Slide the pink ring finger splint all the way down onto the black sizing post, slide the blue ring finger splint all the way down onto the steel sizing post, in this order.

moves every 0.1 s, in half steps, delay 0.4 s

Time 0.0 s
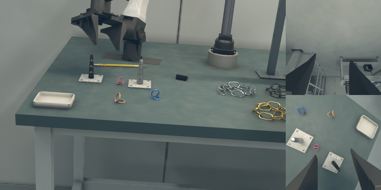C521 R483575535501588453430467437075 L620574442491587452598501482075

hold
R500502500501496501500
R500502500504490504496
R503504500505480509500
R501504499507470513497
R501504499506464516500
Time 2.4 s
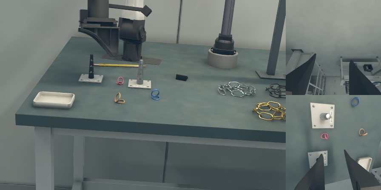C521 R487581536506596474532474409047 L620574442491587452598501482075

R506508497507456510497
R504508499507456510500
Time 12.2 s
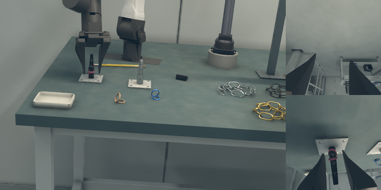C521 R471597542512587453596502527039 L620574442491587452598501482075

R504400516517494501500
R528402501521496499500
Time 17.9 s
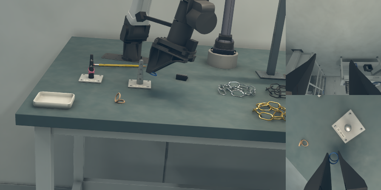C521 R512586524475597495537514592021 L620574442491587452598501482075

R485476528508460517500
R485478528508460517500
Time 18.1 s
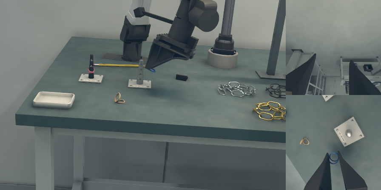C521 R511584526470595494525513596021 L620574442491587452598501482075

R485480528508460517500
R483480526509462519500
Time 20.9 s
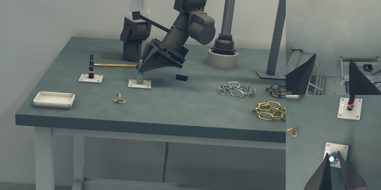C521 R504592537453587483462497593021 L620574442491587452598501482075

hold
hold
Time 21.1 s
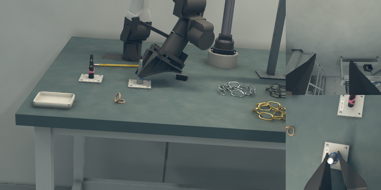C521 R504595537453587483462498593021 L620574442491587452598501482075

hold
R500516503501502499500
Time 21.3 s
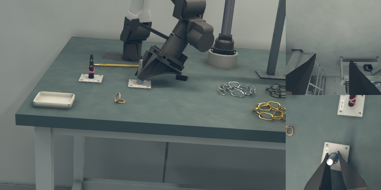C521 R504596537453586483462498593021 L620574442491587452598501482075

R500500500500500500500
R500494500
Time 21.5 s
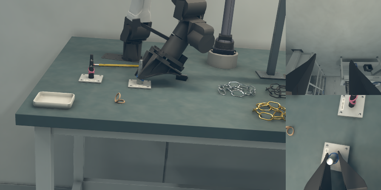C521 R504596537451585482462498592021 L620574442491587452598501482075

R501490499
hold
hold
R500490497499500499525
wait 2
R501492499
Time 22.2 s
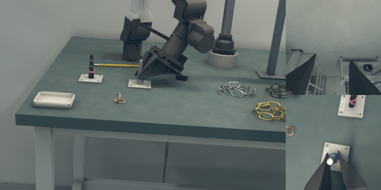C521 R504596537451585482461497592021 L620574442491587452598501482075

R501490499
R503480497
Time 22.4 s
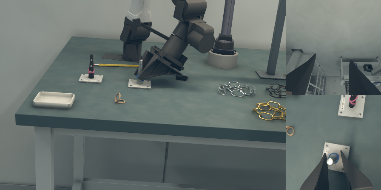C521 R504595537451585482461497592042 L620574442491587452598501482075

R506464497497502497500
R508440500
R510422507497500494500
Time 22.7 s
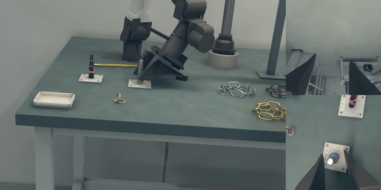C521 R504595537451585482461497592046 L620574442491587452598501482075

R516410518
R520410528
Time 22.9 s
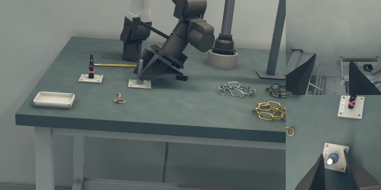C521 R504594537451585482461497592046 L620574442491587452598501482075

R524418535499500499500
R523432536
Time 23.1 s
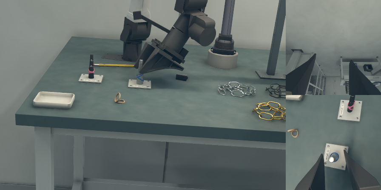C521 R505589537451585482462497592046 L620574442491587452598501482075

R520452531
R516470520
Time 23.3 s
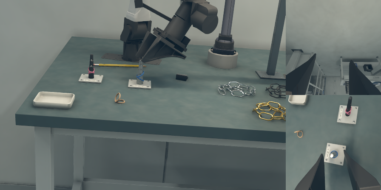C521 R506581539452586482461498592046 L620574442491587452598501482075

R511484512
hold
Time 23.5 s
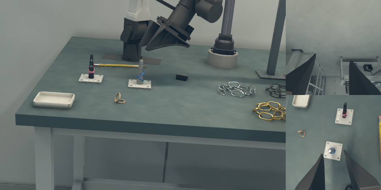C521 R508574542452586482461497592046 L620574442491587452598501482075

hold
hold
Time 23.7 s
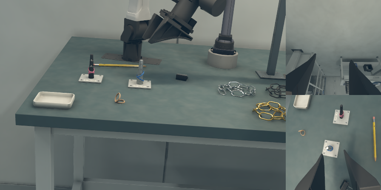C521 R509570545451585482461497592046 L620574442491587452598501482075

hold
hold
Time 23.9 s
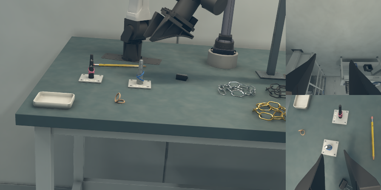C521 R510569546451585482461497592046 L620574442491587452598501482075

hold
hold
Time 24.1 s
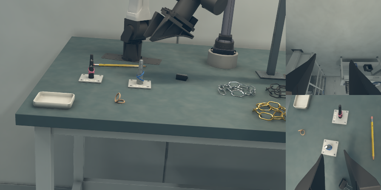C521 R510569546451585482461497592046 L620574442491587452598501482075

hold
hold
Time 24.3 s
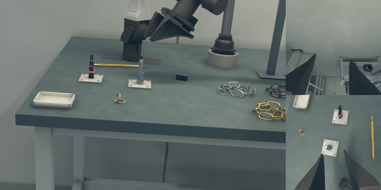C521 R510569546451585482461497592046 L620574442491587452598501482075

hold
hold
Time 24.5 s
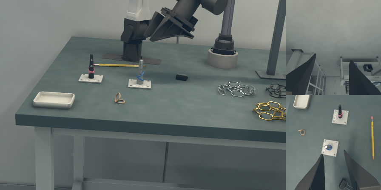C521 R510569546451585482461497592046 L620574442491587452598501482075

hold
hold
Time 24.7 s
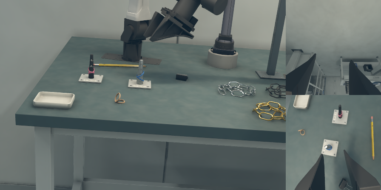C521 R510569546451585482461497592046 L620574442491587452598501482075

done
